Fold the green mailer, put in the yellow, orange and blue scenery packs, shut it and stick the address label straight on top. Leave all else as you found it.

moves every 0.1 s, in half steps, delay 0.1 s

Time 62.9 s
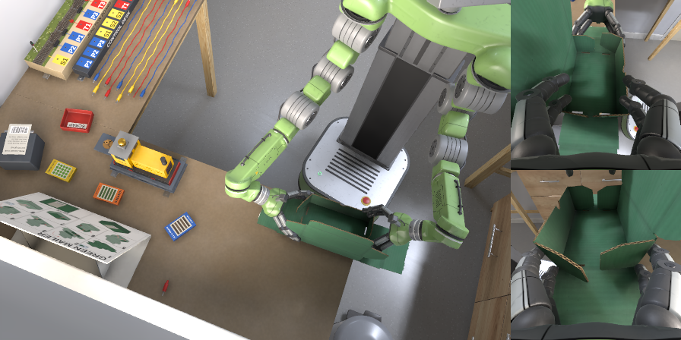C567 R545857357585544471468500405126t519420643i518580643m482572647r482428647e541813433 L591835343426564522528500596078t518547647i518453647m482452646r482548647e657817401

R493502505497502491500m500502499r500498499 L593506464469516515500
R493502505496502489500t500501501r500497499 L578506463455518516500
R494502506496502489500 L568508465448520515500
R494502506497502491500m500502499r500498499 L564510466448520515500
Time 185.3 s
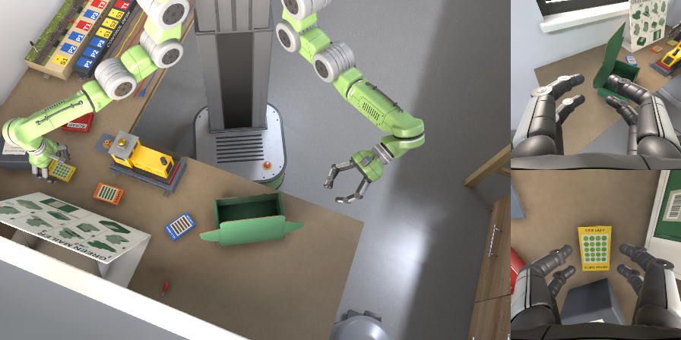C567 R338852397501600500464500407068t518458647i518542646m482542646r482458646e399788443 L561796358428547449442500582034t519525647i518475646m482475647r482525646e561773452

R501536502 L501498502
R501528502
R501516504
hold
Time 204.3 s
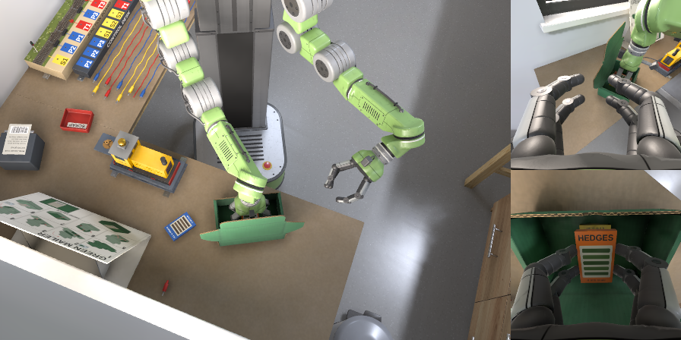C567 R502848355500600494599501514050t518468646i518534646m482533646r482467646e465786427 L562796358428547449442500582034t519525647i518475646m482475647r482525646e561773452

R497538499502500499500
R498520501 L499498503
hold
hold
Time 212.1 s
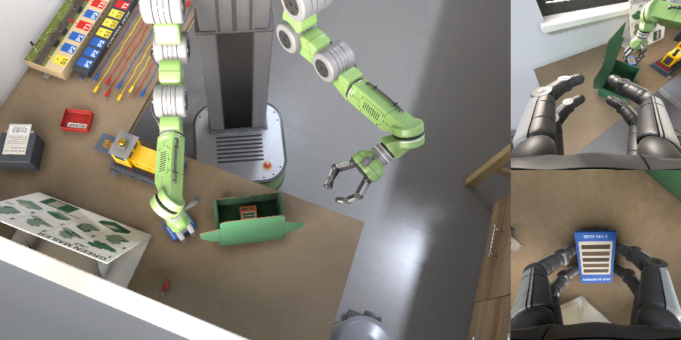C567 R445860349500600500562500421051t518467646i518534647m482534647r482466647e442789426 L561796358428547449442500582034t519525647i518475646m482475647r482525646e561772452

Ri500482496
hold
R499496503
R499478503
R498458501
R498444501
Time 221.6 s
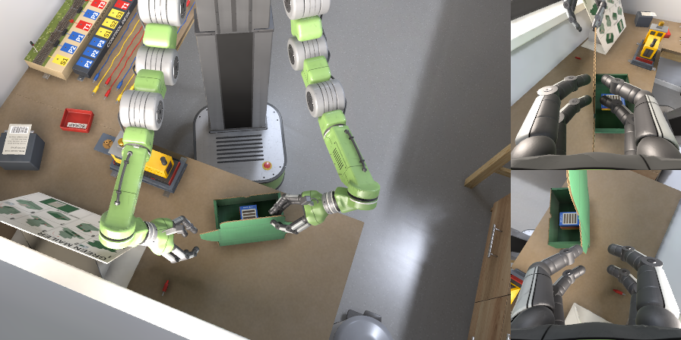C567 R460808324557582508514500401036t518474646i518526646m482526646r482475646e432750396 L521804341414550487486503599010t519513645i518487645m482488645r482512645e554777424

Rt500510497i500484495m500484495r500516495 Lm500495502
Rt500501500i500498500m500498500r500503500
Rt500496502i500506502m500506502r500494502 Lt500501500
Rr500490503
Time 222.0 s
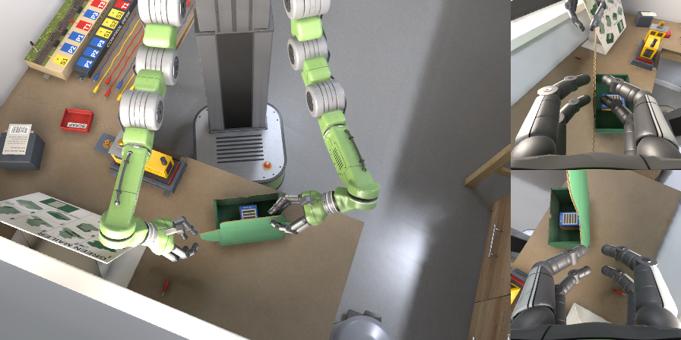C567 R460808324557582508514500401023t518479645i518518644m482518645r482483645e432750396 L521804341414550487486503599016t519516647i518484646m482484647r482516646e554778424

L501498504
hold
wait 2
Lt500495500i500504500m500505500r500495500
hold
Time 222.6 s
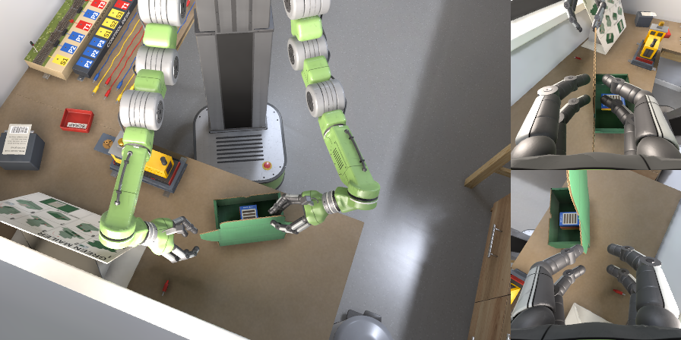C567 R460808324557582508514500401034t518475647i518525646m482525646r482475647e432750396 L521804341414550487486503599016t519516647i518484646m482484647r482516647e554778424

Lt500495500i500504500m500505500r500495500
Lt500495500i500504500m500505500r500495500
Lt500495500i500504500m500505500r500495500
Lt500495500i500504500m500506500r500495500
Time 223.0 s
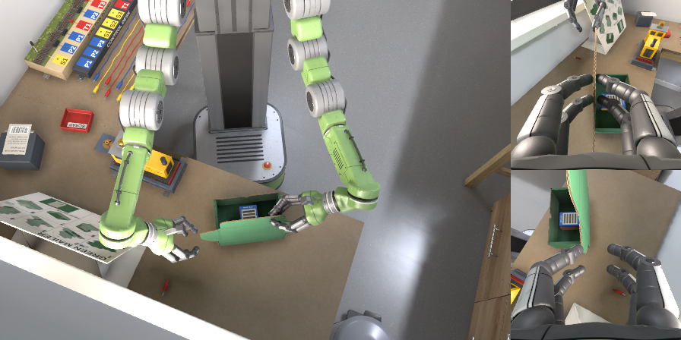C567 R460808324557582508514500401034t518475647i518525646m482525646r482475647e432750396 L521804341414550487486503599004t519509647i518489646m482490647r482509647e554777424

Lt500496500i500504501m500501500r500495500
Lt500499499i500501500m500503499r500498499
Lt500493496i500510495m500512494r500490495
Lt500487493i500519490m500522489r500481490
Lt500483491i500523487m500526485r500476486
Lm500525486
hold
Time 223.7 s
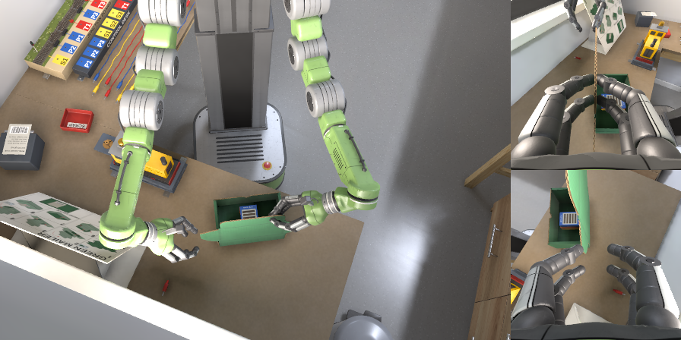C567 R460808324557582508514500401034t518475647i518525646m482525646r482475647e432750396 L521804341414550487486503599000t519506646i518492646m482493646r482506646e554778424

hold
L500498506491500499500
L498500511475500496500
L498502518464500494500
L499504520460500495500
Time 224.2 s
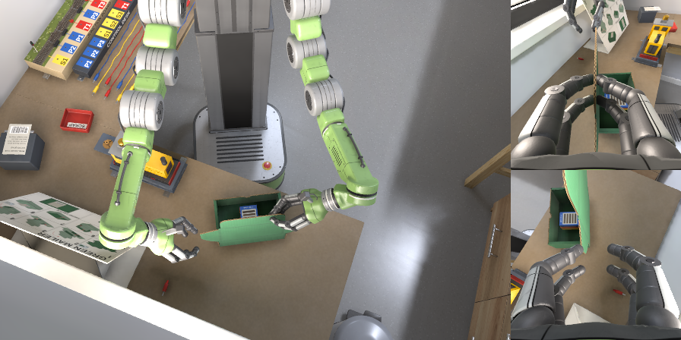C567 R460808324557582508514500401034t518475647i518525646m482525646r482475647e432750396 L521805341415550481486514598000t519505646i518492646m482493646r482506646e554780427

L500506517460500495500
L498506513460500495500
L498508513459500493500
L498510513459500493500t500487493i500524487m500523487
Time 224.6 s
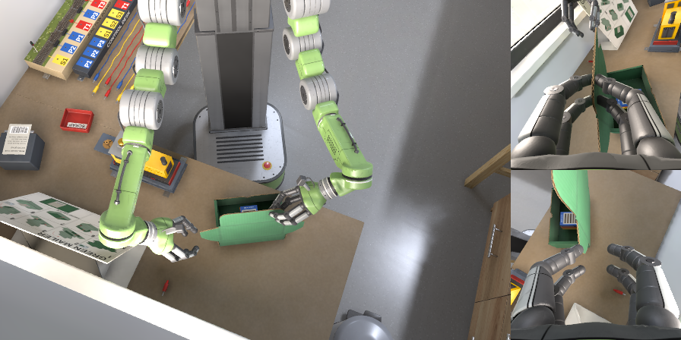C567 R460808324557582508514500401034t518475647i518525646m482525646r482475647e432750396 L520805344417546467487541590000t519504645i518491646m482494646r482507646e552790437

L498512513459502493500
L499514515460502495500
L499514515460500495500
L498516513459500493500
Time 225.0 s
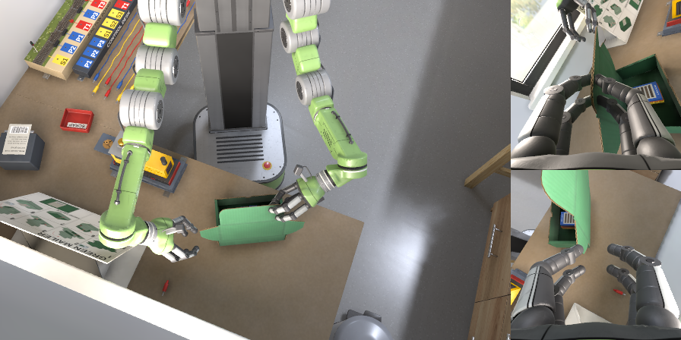C567 R460808324557582508514500401034t518475647i518525646m482525646r482475647e432750396 L520806346419538456489565575000t519504645i518490646m482494646r482507646e550798445

L498516511459500493500
L498518511459500493500
L500518511459500493500
L500520511459500493500
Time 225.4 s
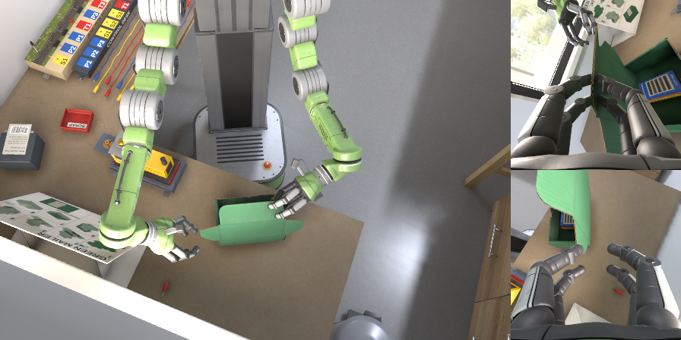C567 R460808324557582508514500401034t518475647i518525646m482525646r482475647e432750396 L520808348420527446492584554000t519504645i518490646m482494646r482507646e547804454

L499520509459500493500
L499520509461500493500t499488494r500474486
L499520509461500493500
L499520509461500493500
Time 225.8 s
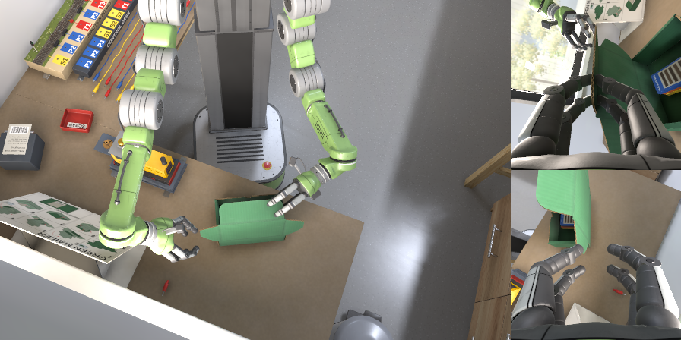C567 R460808324557582508514500401034t518475647i518525646m482525646r482475647e432750396 L520810350421516441495595532000t519504645i518490646m482494646r482507646e546809460

L498520507459500493500
L499520504459500493500
L499520503459498493500
L499520503462498495500
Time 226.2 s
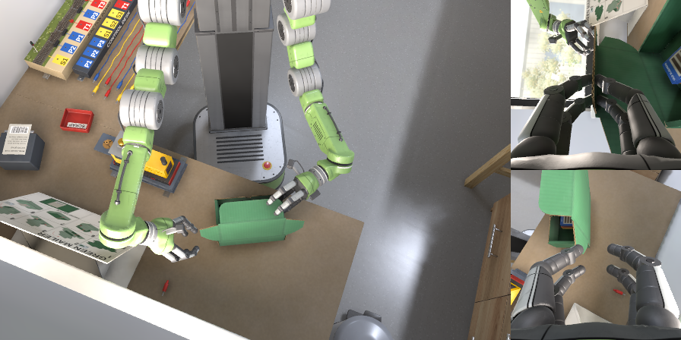C567 R460808324557582508514500401034t518475647i518525646m482525646r482475647e432750396 L520813351421500439500600501000t518504645i518491646m482493647r482506646e545813463

L499520503462500495500
L499520503461500493500i500525486r500476486
L499520503459500493500
L499520504460500495500
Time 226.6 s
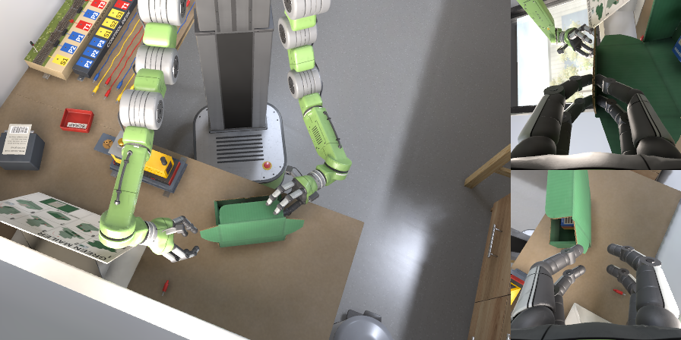C567 R460808324557582508514500401034t518475647i518525646m482525646r482475647e432750396 L519816351421487440504596473000t518504646i518491646m482493647r482506646e545816462

L499516503469500496500
hold
hold
L501504502
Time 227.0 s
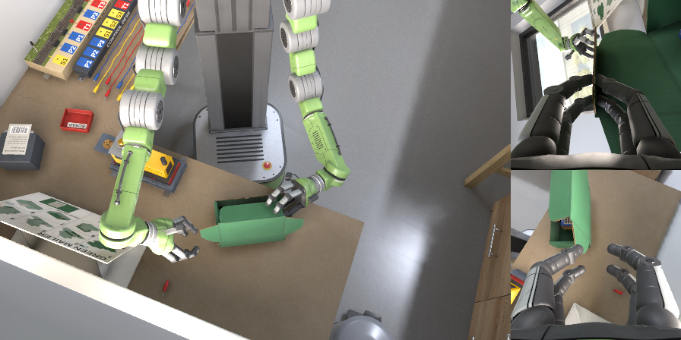C567 R460808324557582508514500401034t518475647i518525646m482525646r482475647e432750396 L519817352420478444506590456000t518504646i518491646m482493647r482506646e546817459

hold
R501500508498500501500 L501500502511500500500t500494497i500513494m500513494r500487494
R502502516496500499500e500530519 L499492503531500504500t500499500i500501500m500501500r500499500e499500504
R502504525493500498500e502542529 L499484504550500508500t500501500i500499500m500499500r500501500e493494522
R501504527493500498500 L499480504556500508500t500501500i500499500m500499500r500502500
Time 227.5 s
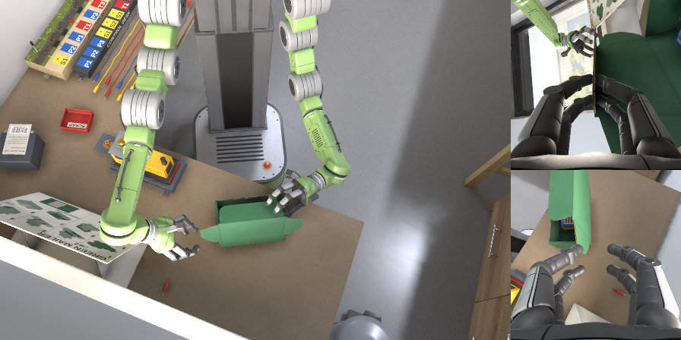C567 R460808325557582507514499401034t518475647i518525646m482525646r482475647e432753398 L519817352420482442505593464000t518505646i518490646m482492647r482506647e546817461

R501504527493500498500e502538529 L499480504556500508500t500502499i500499499m500499499r500502499e498494505
R501506527496500499500 L499480503556500508500t500503500i500499499m500498499r500503500
R503506526496500499500 L502480499556500508500t500510500i500493499m500492499r500509500
R502504525493500498500e501536527 L503478497554500508500t500515501i500485500m500486499r500514500
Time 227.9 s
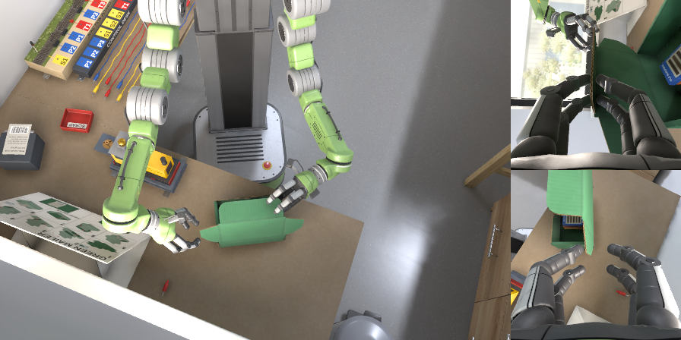C567 R461810330557582503513494401034t518475647i518525646m482525646r482475647e433761405 L519813352421504439499600508006t518508646i518486646m482488647r482510646e545815464

R501506521 L505478496554500508500t500515501i500482500m500486500r500514500
R500502513 L505476496554500508500i500484499m500491500
L518474502549500506500i500496500m500497500
L541470513538500505500t500502500i500503500
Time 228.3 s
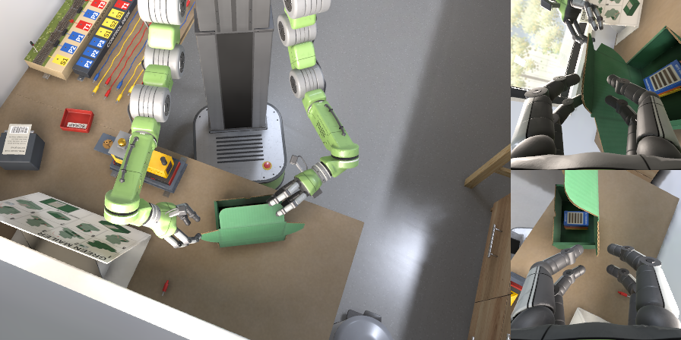C567 R461810333558582500513491401034t518475647i518525646m482525646r482475647e433767410 L520810351420520443494591541039t518524647i518469646m482475646r482523646e546810459

L557464518536500506500i500507501
R501498504 L560458514544500505500i500506500
L553458504553500506500
L545462495557500505500
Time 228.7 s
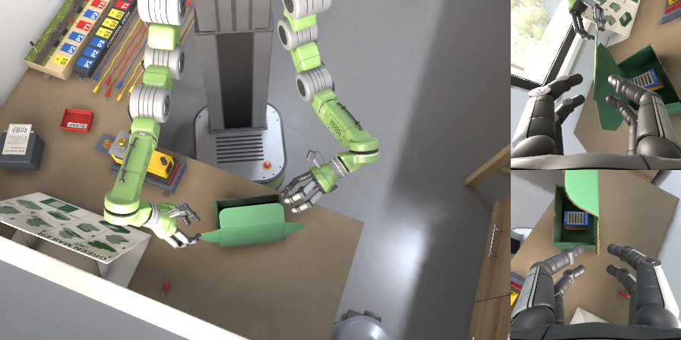C567 R461811333558582500513491401034t518475647i518525646m482525646r482475647e433766410 L530803354420533451491575565037t518526647i518473647m482475646r482525647e551803453

L536478487555496499500
L532498482553492487500
L529520479551490475500
L528532477546488469500
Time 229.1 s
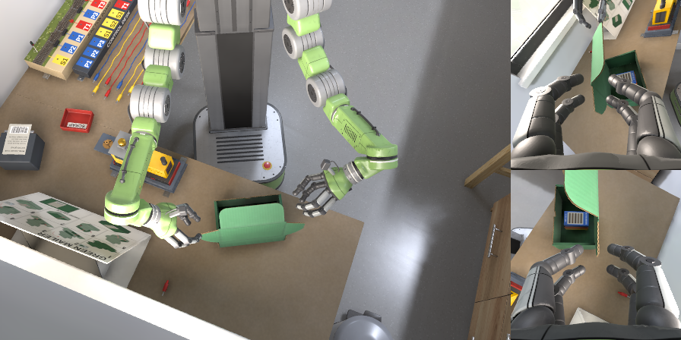C567 R461811333558582500513491401034t518475647i518525646m482525646r482475647e433766410 L539800351422554467489541591035t518526647i518474646m482475646r482525647e557791441

L527540475545486465500
L529542475545486465500
L523530481534490471500
L510514492517494483500
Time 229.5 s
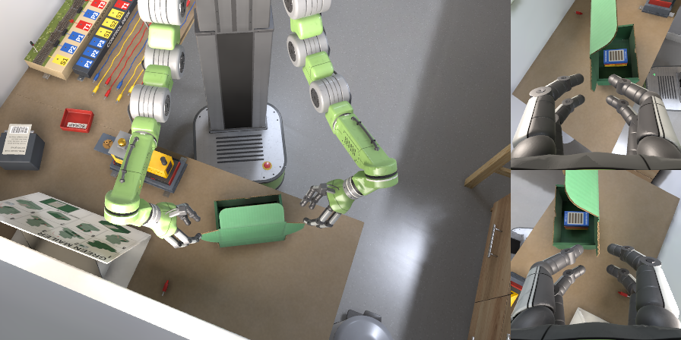C567 R461811333558582500513491401034t518475647i518525646m482525646r482475647e433766410 L546809346440578482488513598035t518526647i518474646m482475646r482525647e558780429

hold
L499498504
hold
R505506502t500505500i500496500m500495500r500505500e502512495 L496506499t500494500i500505500m500505500r500495500
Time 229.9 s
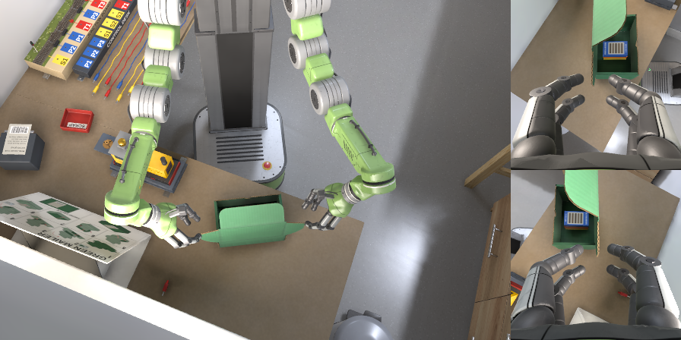C567 R461811333558582501513491401034t518475647i518525646m482525646r482475647e433766410 L547811345444582485486509599035t518526647i518474646m482475646r482525647e557777426

R517522500e508526493 L485520493i500509500e495496491
R525534499503500501500t500505500i500496500m500495500r500505500e507518495 L477534489503502501500t500494500i500504500r500495500e490500491
R527536499t500505500i500496500m500495500r500505500 L473534491t500495500i500504500m500505500r500495500
R529538502t500504500i500496500m500496500r500505500 L473540497i500503500r500496500
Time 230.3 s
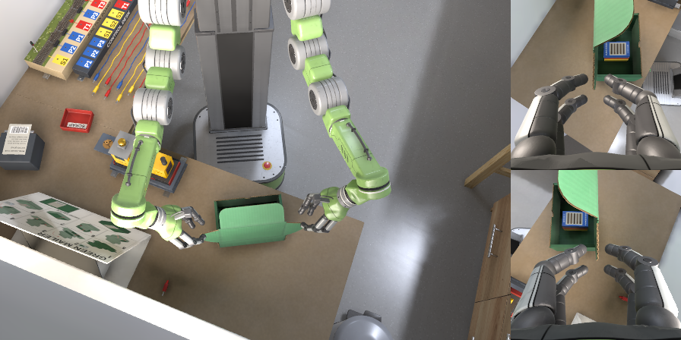C567 R465815333558582501513492401025t518480647i518521646m482520646r482480647e434769410 L543816343444582486487508599022t518519647i518480646m482479646r482520647e556777425

R529536504t500501500i500499500m500499500r500501500 L473536497t500497499i500504499m500503499r500497499
R521528505t500505498i500493498m500493498r500508498 L478528499t500492497i500511496m500510496r500489496
R510512503t500501500i500498500m500499500r500501500 L489512500t500501500i500501500m500501500r500499500
Rt500503499i500497499m500496499r500504499e499516498 Lt500502501
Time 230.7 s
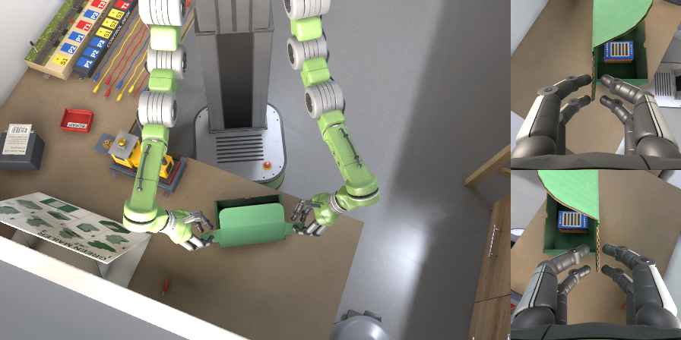C567 R469822333557582502514492401018t518484646i518517646m482516646r482484646e437773410 L539822342444582486487508599012t518514646i518486645m482485645r482515645e554781425

Rt500498501i500501501m500502501r500498501e499516498 Li500496502
hold
hold
hold
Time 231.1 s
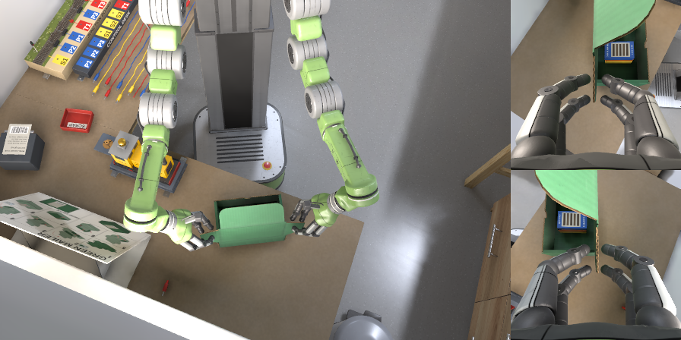C567 R470822333557582501513492401017t518484647i518516646m482516646r482484647e437775410 L539822342444582486487508599016t518516647i518484646m482484646r482516646e554782425

Rt500505500i500496500m500495500r500505500 Lt500495500i500504500m500504500r500496500
Rm500495500
Rt500505500i500495500m500495500r500505500 Lt500495500i500504500r500496500
Rt500505500i500495500m500495500r500505500 Lt500495500i500504500m500504500r500496500
Rt500505500i500495500m500495500r500505500 Lt500495500i500504500m500504500r500496500
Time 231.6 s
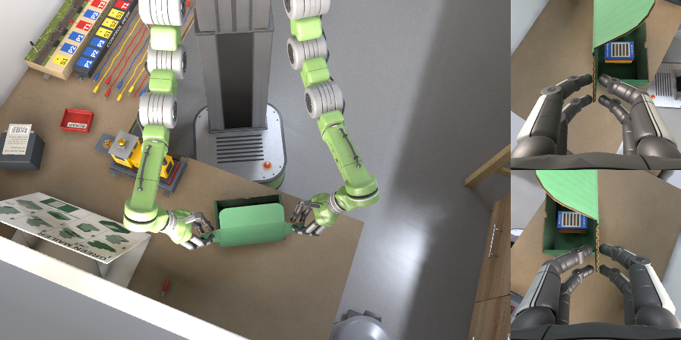C567 R470822333557582501513492401007t518489647i518512646m482511647r482489647e437775410 L539822342444582486487508599006t518510647i518488646m482487646r482512646e554782425

Rt500505500i500495500m500495500r500506500 Lt500495500i500505500m500504500r500496500
Rt500504500i500495500m500499500r500501500 Li500502500m500504500r500495500
Rt500506497i500491496m500491496r500510495 Lt500500499i500499500m500504500
Rt500512493i500482490m500481490r500519489 Lt500495498i500507497m500505498r500495498
Rt500517489i500474484m500473484r500526484 Lt500488494i500517492m500514493r500487493
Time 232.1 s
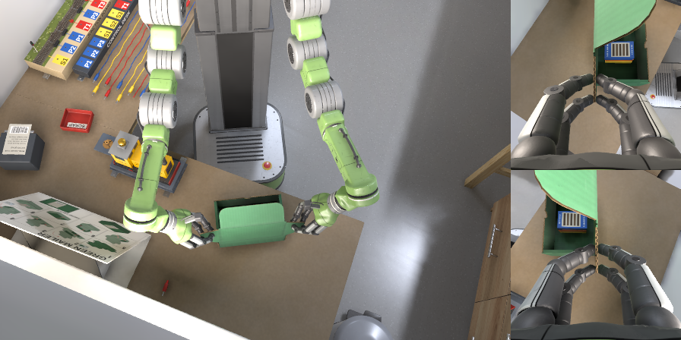C567 R469822333557582501513492401000t518493647i518509647m482508647r482493647e437775410 L539822342444582486487508599001t518507647i518490647m482491647r482508647e554782425

Rt500517490i500475485m500475485r500525485 Lt500482491i500526487m500523487r500478487
Rt500516491i500476486r500524486 Lt500482490i500526486m500524486r500477486
hold
L501498504
R499500509499510498500 L499498509498492501500r500478487
R500500517497524497500 L497500516496476501500
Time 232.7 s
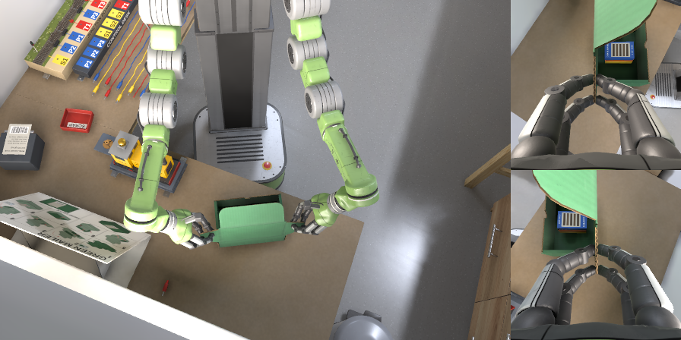C567 R470822333557582501513492401000t518494646i518507646m482507646r482494646e437775410 L539822342444581486487508599000t518505646i518492646m482493646r482506646e554782425

R498500524496536495500 L495502523494464502500
R499500528494538494500 L492500526494460502500
R499500526494540494500 L492502526495460504500
R500502523495540493500 L493502522493462505500
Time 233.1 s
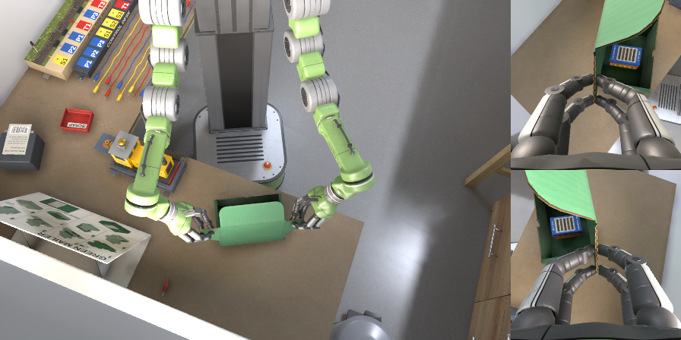C567 R470823335558581489495490401000t518494646i518507646m482507646r482494646e437783421 L538823344446580474470511595000t518505646i518492646m482492646r482506645e551789436

R503502520498540494500e507542561 L492504518495462504500e489520534
R507502519500538494500e505524532 L491504516498460505500e478532552
R509502518500540494500m500475486r500522488e505510526 L488504515498458507500e480532550
R509502518500540494500 L488504515498460507500r500480489e479530548
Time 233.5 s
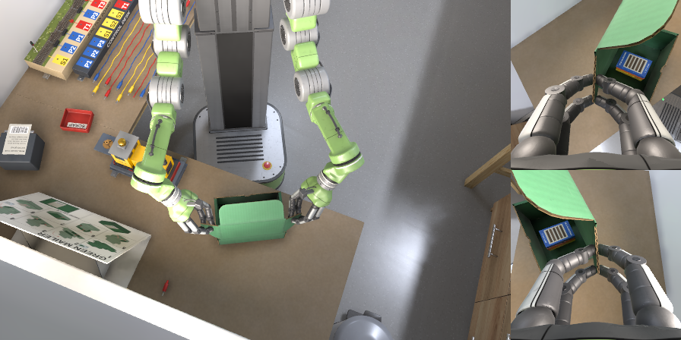C567 R470823340555578469465488407000t518494646i518507646m482508646r482495645e438791434 L537823348455578456442512581000t518505646i518492646m482492646r482505645e547796448

R511504517497540492500 L486504514500460506500
R511504517499540492500 L486504514500460506500
R512502515502540493500 L485504512498460507500
R513502512502540493500 L486502507498460507500
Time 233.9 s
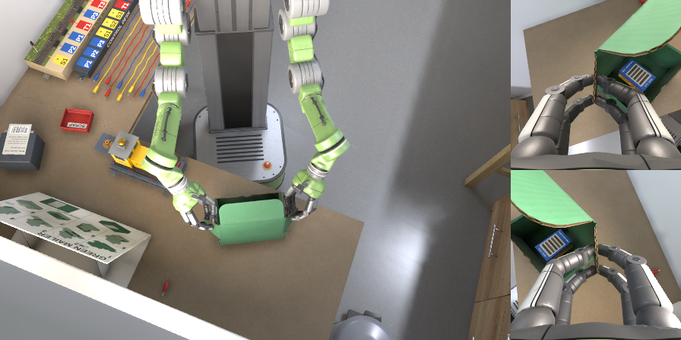C567 R471823343547576454440490421000t518494646i518507646m482508646r482495645e440794446 L534823351466576444422510561000t518505646i518492646m482492646r482505645e543801457

R515502512500540494500 L483502506498460507500
R515502512499540492500 L483502506500460506500
R515502512499540492500 L484502508500462506500
R515502512500540494500 L484502508498462507500
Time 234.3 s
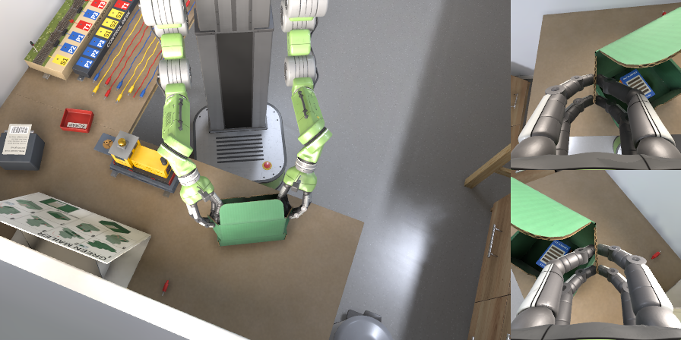C567 R474824344535575443419493441000t518494646i518507646m482508646r482495645e442796454 L532824352480574436407507537000t518505646i518492646m482492646r482505645e539803464

R516500509500540494500 L483502506498460505500
R517500507500538494500 L482500502498460505500
R517500505500540494500 L481500500500460506500
R517500505500540494500 L483500500500460506500
